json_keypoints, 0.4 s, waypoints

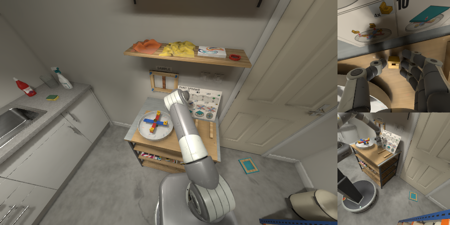R 736 -38 876, 0 0 -100, -58 -81 0, 37, tips 0 -31 176, 30 29 178, 0 29 178, -30 30 179. Base. Camera 19 150 1759, 67 -6 -74, -9 -100 0
{"arm": {"points": [736.4, -38.5, 995.7, 752.8, -14.9, 875.7, 719.5, -61.7, 875.7], "thumb": [0.0, -31.3, 175.9], "index": [30.3, 29.5, 178.3], "middle": [0.0, 29.3, 178.2], "ring": [-30.3, 29.8, 178.5]}, "base": [0.0, 0.0, 0.000]}

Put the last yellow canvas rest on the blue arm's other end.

{"arm": {"points": [736.0, -38.5, 992.5, 750.1, -18.8, 872.5, 722.1, -57.9, 872.5], "thumb": [0.0, -25.3, 175.9], "index": [30.3, 23.4, 178.3], "middle": [0.0, 23.3, 178.2], "ring": [-30.3, 23.7, 178.4]}, "base": [-0.1, 0.0, 0.000]}
